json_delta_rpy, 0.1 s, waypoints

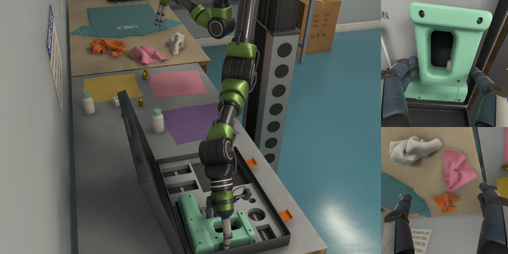R 278 -548 244, 18 -29 -94, 36 91 -21, 126, tips 0 -75 146, 12 74 147, -12 74 147. L 327 758 45, 3 0 -100, -4 100 0, 99, tips 0 58 146, 12 -58 147, -12 -58 147. Base. Camera 563 1454 884, -18 -81 -56, -98 22 0

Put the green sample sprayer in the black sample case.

{"right": {"position": {"x": 0.0, "y": 0.1, "z": 0.1}, "rotation": {"roll": 0.1, "pitch": -0.2, "yaw": -0.3}}, "left": {"position": {"x": 0.2, "y": -0.2, "z": 5.4}, "rotation": {"roll": -0.1, "pitch": 0.0, "yaw": 0.0}, "grip": 0.79, "thumb": {"thumb_x": 0.0, "thumb_y": 1.7, "thumb_z": -0.2}, "index": {"index_x": 0.0, "index_y": -0.1, "index_z": 0.0}, "middle": {"middle_x": 0.0, "middle_y": -0.1, "middle_z": 0.0}}}
